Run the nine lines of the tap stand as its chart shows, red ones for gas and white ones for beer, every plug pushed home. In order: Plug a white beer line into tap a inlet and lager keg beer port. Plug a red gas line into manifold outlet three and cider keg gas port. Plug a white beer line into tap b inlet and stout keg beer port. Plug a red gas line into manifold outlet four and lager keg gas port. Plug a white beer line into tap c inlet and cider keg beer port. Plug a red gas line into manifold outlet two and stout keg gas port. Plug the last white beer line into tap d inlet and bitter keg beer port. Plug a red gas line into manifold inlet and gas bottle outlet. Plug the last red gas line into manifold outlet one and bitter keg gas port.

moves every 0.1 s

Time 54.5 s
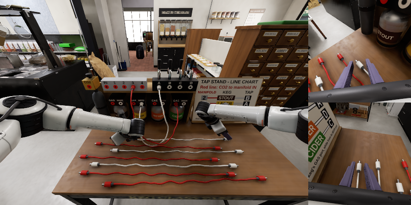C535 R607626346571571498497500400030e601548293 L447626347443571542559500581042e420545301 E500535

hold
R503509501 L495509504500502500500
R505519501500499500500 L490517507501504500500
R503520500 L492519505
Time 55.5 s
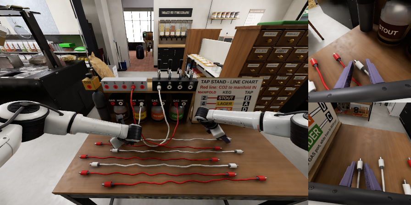C535 R608633346571571499499500400030e600552293 L444633349444570544562500578042e419549300 E500535

hold
hold
hold
hold
L501502500500500499460
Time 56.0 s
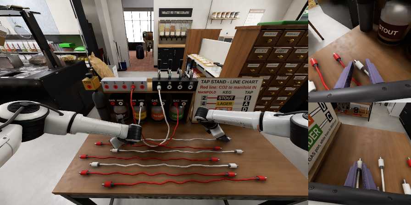C535 R608633346571570499499500400016e600552293 L444633349444570544562500578042e419549300 E500535

L501502500500500499460
L501502500499500500460
L501502501500500500471
hold
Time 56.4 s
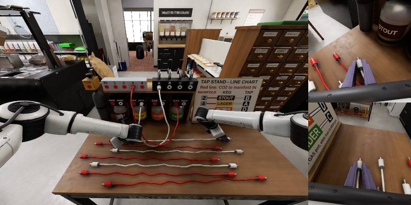C535 R608633346571571499499500400016e600552293 L444633349445570544562500578016e419549300 E500535

hold
hold
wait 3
L498502500499500500500
hold
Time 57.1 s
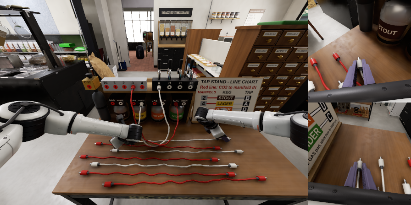C535 R608633346571571499499500400015e600552293 L444633349445570544562499578016e419549300 E500535

R500492501500499500500 L499496499
R496476502501497500500 L499486498500501500500
R489461503502493501500 L501475495502503499500
R479456503502488501500 L505470488504506498500
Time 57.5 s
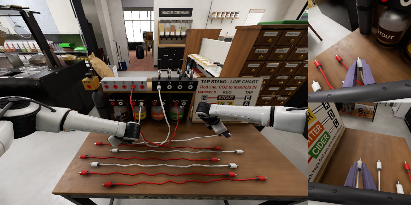C535 R604622347570572507507502400016e603546291 L445626347447570548565497576016e416545300 E500535

R471457503503484501500 L508470484505509498500
R467460503503483502500 L508471483505510497500
R465462502503483502500 L507470484505510497500
R464463502503483502500e502477496 L506467488505510496500
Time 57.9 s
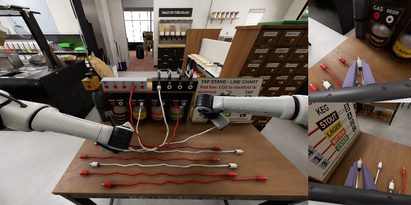C535 R590604348563572528533508406016e607536289 L448612340459568561576488564016e408537296 E500535

R464464502504483502500 L504466493504510496500e478477486
R464465501504483503500 L501465498504511496500e473477481
R465465500503483503500 L497466501503511495500e468480475
R465465500503482502500 L493467503503511494500
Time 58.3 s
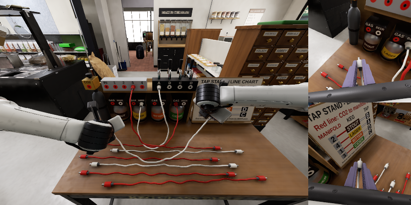C535 R574589348550572547556515418015e608527287 L448597339475567570584479550016e396528288 E500535

R465465500503482502500 L491469504503511494500
R467466500503483503500 L491471504502511494500
R468465499503483503500 L493474505501510495500
R469465498504482502500 L494479506501511495500
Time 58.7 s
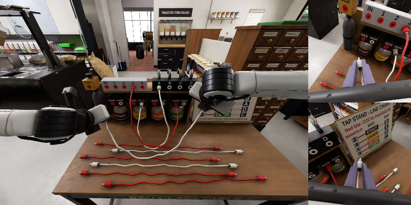C535 R560573348533571562575521437016e609521284 L445585341493567574589471535016e380526272 E500535

R470466498504482502500 L496485508501512496500
R470468499503482503500 L498491510501512497500
R471471501503483503500 L501497513501512498500
R471475503503483503500 L503502515500512498500
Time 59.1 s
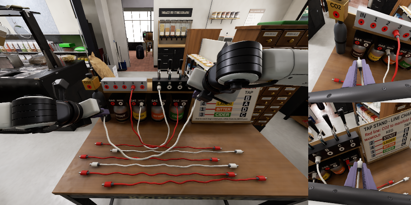C535 R547560348512568572588526460016e611517280 L444582346509566575592466518016e373529261 E500535

R470480506502482503500 L504506517500512499500
R469484509501482504500 L506509519500513500500
R469491514501482504500 L508511522500512500500
R468498519501482504500 L509512527500510499500
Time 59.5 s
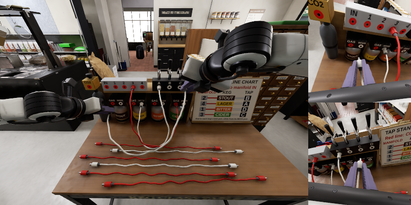C535 R533554353489567573594531485016e612517280 L447586355523566572594466501016e373531261 E500535

R469507525501484503500 L509513529501508500500e511496518
R474518531500489502500e489511513 L509512528501504500500e513496521
R482524531500494501500e488511514 L507509523
R488522525501498501500e490511512 L505507518
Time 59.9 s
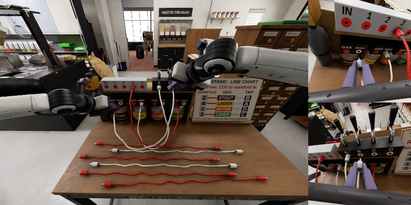C535 R523561365477567571594534499016e607522285 L451591366527566571594466496016e378529269 E500535

R494516516e493508508 L504504511500500500500
hold
R500501501 L500500500
hold
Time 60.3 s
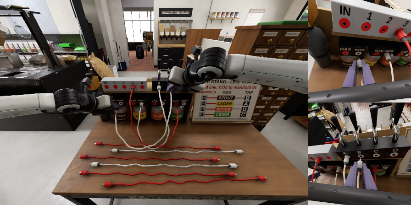C535 R522564368477566571594534499016e605524288 L451592369527566571594466496016e379529272 E500535

hold
hold
R500501505 L500500507
R500501509499499500500 L500500513
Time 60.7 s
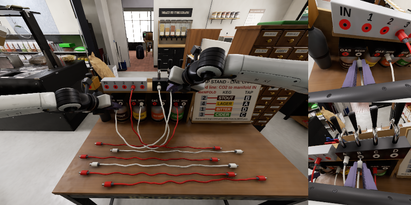C535 R522564370477566571594534499016e605524288 L451592371527566571594466496016e380529272 E500535

R500501512 L501500515
R501500511 L500500512
R500499509501500500500 L500499509
R500499509 L499500508
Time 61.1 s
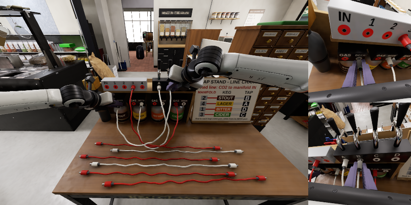C535 R522565373476567570594534499016e603525289 L451592375527566570594466496016e382529275 E500535

R500499507
hold
hold
R501498509 L499500509
R501497512 L499499513
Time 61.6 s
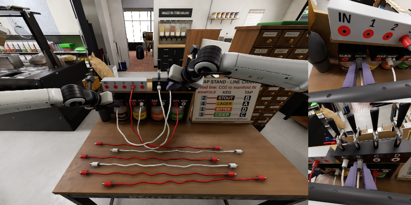C535 R522565374476568570594534499015e603525290 L451592376527566570594466496016e383529276 E500535

R500498514 L498500514
R500498515 L498500514
L499499511
R501499511
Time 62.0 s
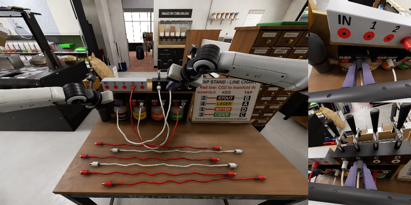C535 R522564375477568569594534499016e602525291 L451592377527567569594466496016e384529278 E500535

R501499505 L499500505
R500500499 L499501499
R500500498 L499501498
hold
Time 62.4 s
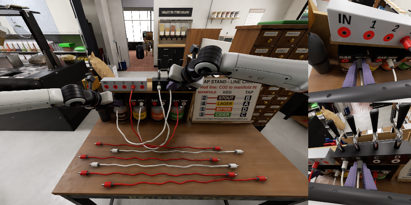C535 R522564374476567571594534499016e603525289 L451592376527565571594466496016e383529275 E500535

hold
R500500499500500500511 L499500499499500500511
hold
hold
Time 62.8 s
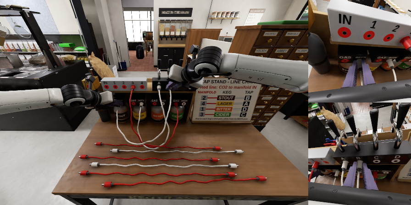C535 R522564374476566571594534499027e603525289 L451592376527566570594465496016e383529275 E500535

hold
L500500498
hold
R502494493 L498497494
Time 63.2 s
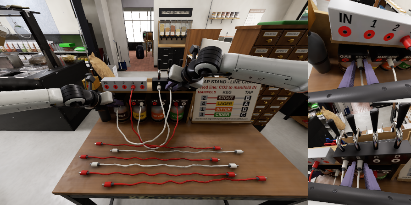C535 R522564373476567571594534499027e603525289 L451592375527566570594465496027e383529275 E500535

R506482481 L495492482
R513475470500503500500 L491487472500499500500
R522476464499508499500 L489485465500498500500
R529485465499513497500 L488484464500495500500
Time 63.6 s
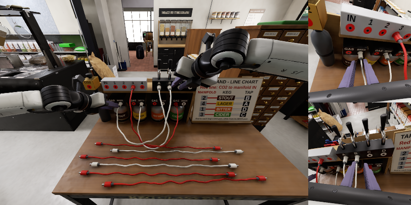C535 R529555360483567572594533492027e609521283 L447586363525566571594466498027e376529267 E500535

R532494470499516496500e507485487 L488483464500491500500
R532502476498518496500 L489484466499488500500e492496482
R532507481498519496500 L491485470499486501500e496493490
R532512484497519496503 L491489475499485501500e500492497
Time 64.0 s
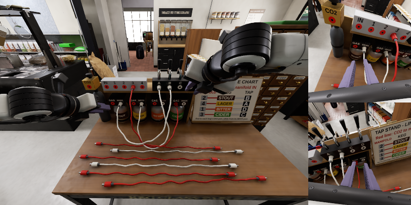C535 R543555350506568573590528467027e611515279 L443579349512566574593466515027e372528258 E500535

R531516486497518497500 L492493479499485501500
R530519488497518497500 L492497483499485502511
R530521489496518496500 L493502486498485503500
R530523491496518496500 L493507490497486504500
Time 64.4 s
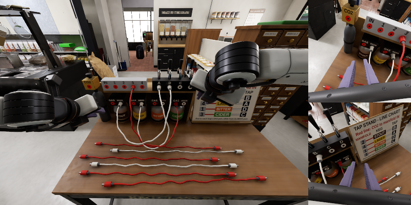C535 R556564345528571565579522443030e610516280 L439578341493567574588469536035e374525262 E500535

R530525493496519497500 L493512493496486505500
R529527493496519497500 L493515494496486505500
R527528493496518498500e495506507 L493516495496486505500
R526528492496517498500e494499504 L493518495496487504500
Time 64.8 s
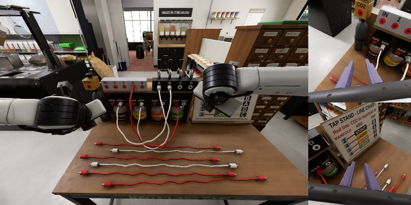C535 R569576342546573550561515422030e608519283 L436585339474570566580478555038e382521272 E500535

R526530491496518498500e491494504 L493520495496487504500
R525531492497518498500e490498506 L492523496496486505500
R523532492497518498500e492507509 L492527496496486505500
R521535490496518498500 L492531496496487504500
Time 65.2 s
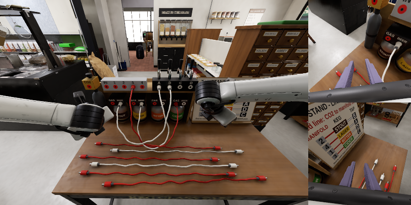C535 R579590338560573532538509408030e605519286 L433596337456571555568487572038e392523283 E500535

R518537490496518498500 L492534497496487504500
R514540490496517498500 L491537498495487505500
R509542491497517498500 L492538499495487505500
R504544491497517498500 L492538500496488503500
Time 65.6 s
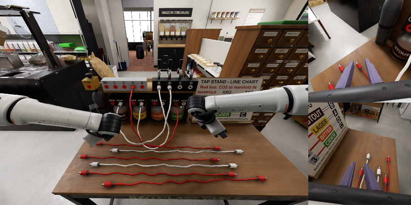C535 R585607334568572510512503401030e600529292 L429612336442571539553496585038e401531292 E500535

R498547492497516498500 L492537502496491503500
R497543494497512498500 L493532503497494502500
R501535497499506499500 L494525503
R504522498 L496516502
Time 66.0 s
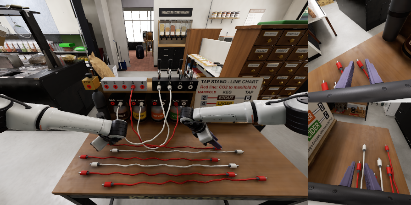C535 R585624331571570497496500400030e592541297 L426625337437571532546501589038e406539295 E500535

R502509499
hold
hold
hold
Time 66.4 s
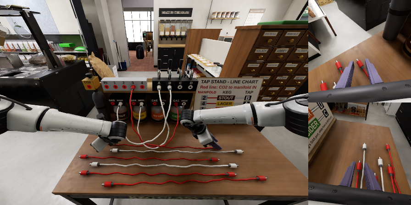C535 R585626331571571498497500400030e593542297 L426625338437571533546500589038e406540295 E500535

L500500500
hold
hold
hold
hold
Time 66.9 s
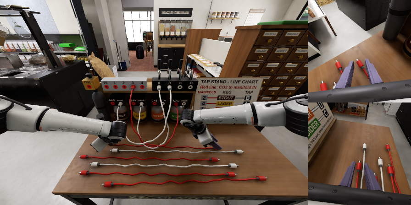C535 R585625332571571498497500400030e593542297 L426625338437571533547500588038e406540295 E500535

R504506502 L495509503500503500500
R506512504499499500500 L490518505501505500500
R505514503 L492520503501504500500
R501511502500499500500 L498515502
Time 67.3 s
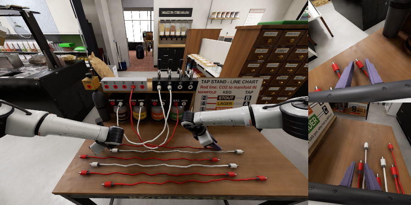C535 R587630333571571498498499400030e593544297 L423632339439571536551500586038e405543295 E500535

R501506505 L500509500
R500503508 Le502499501
R500505506
R500509502
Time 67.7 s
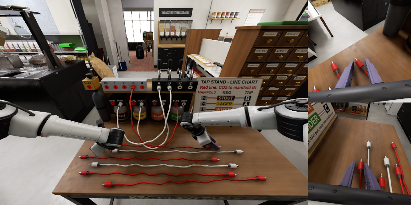C535 R587633335571571498498499400030e591546298 L423633339439570537551500586038e405544295 E500535

R500507501
hold
R499502501500500501471
hold
hold
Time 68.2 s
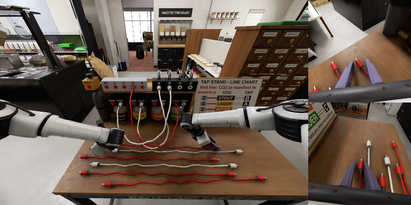C535 R587633335571571498497500400029e591547298 L423633339439570537551499586038e405544295 E500535

hold
hold
hold
hold
R500501499500499500500
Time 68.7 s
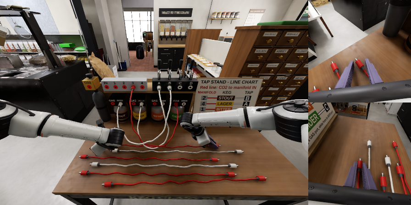C535 R587633336570571498498500400016e591547298 L423633339439570537551499586038e405544295 E500535

L500502500499500499462
hold
hold
hold
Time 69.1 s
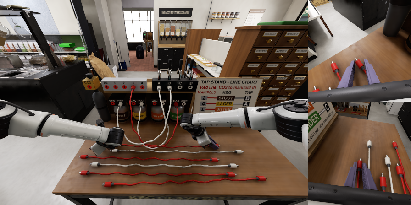C535 R587633335571571499499500400016e591547298 L423633339439571537551500586022e405543295 E500535

hold
L500502500500500500500
hold
hold
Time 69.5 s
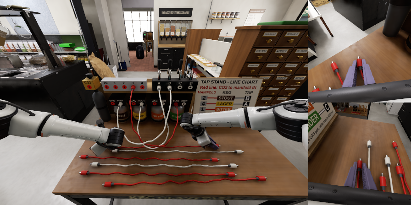C535 R587633335570571499498500400016e591547298 L423633339439570537551500586017e405544295 E500535

R501483501501498500500 L502490500500501499500
R502464502502495501500 L506478500501502498500
R503451504504490502500 L516470499503505497500
R502449505505485502500 L525471498505508495500
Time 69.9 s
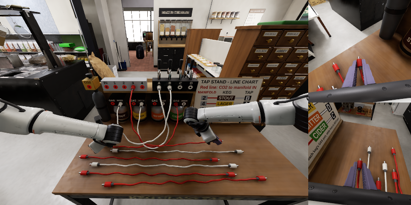C535 R587621336569572508507503400016e597538295 L427626339443572540555496584017e403539294 E500535

R495450507505483502500 L526470500506510494500
R487452509505483503500 L523468501506511494500
R479454510505484503500e507472488 L519465501506512494500
R473456511505483503500 L516462502506512495500
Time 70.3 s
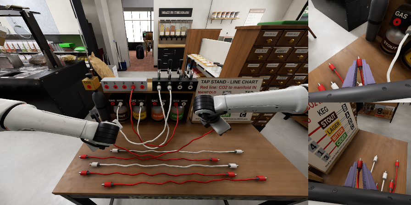C535 R582599340560574531532512406016e605524288 L437611339458572555567483573017e398531290 E500535

R467457512505483503500 L515462503505511495500
R464459512506483503500 L516463504505511495500
R461461511505482503500 L518466504505512495500e486484484
R459463510505482503500 L519469504505512495500e488486485
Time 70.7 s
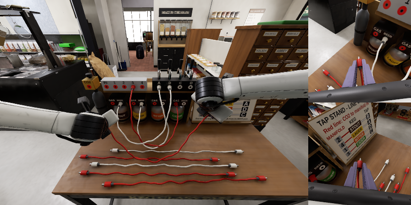C535 R569583344548573549552520417016e604515285 L443597340472570566575474560017e392524283 E500535

R457466507505483504500 L520473503505512495500e488491486
R454469506505483504500 L522477503505513495500e488495487
R452472504505482504500 L522480503504513495500
R450474503505482504500 L520484502503513495500
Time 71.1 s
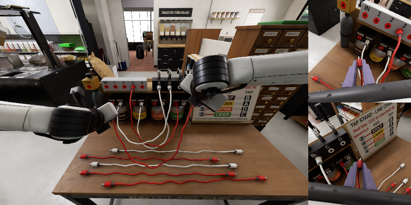C535 R547567347527570566573530438016e601510284 L453584341492566575584464541017e387521278 E500535

R449477503505482505500 L518489504503513496500
R449480503504482505500 L516494508502513497500
R449483505504482505500e489496504 L514499512501514498500
R449486507503482505500e489497505 L512503515501514498500
